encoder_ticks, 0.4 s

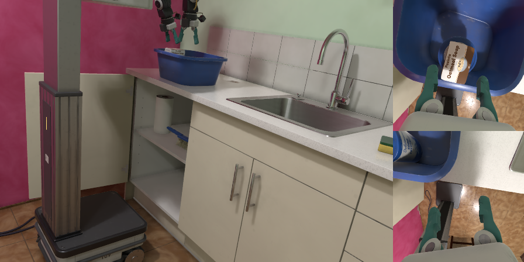R joints -11 38 -3 127 18 11 -33, 384 -129 971, 8 4 -100, 41 -91 0, 72. L joints -50 54 -33 122 -47 -17 83, 443 83 951, 40 0 -91, 0 -100 0, 72. Torso joints 984. Camera -580 -1396 1054, 62 72 -31, 78 -61 12
1921,2480,2012,3492,2254,2168,1674,72,1474,2660,1675,3435,1510,1850,2991,72,984

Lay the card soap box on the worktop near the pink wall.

1921,2481,2012,3491,2254,2169,1675,72,1496,2726,1685,3370,1529,1842,2989,72,984
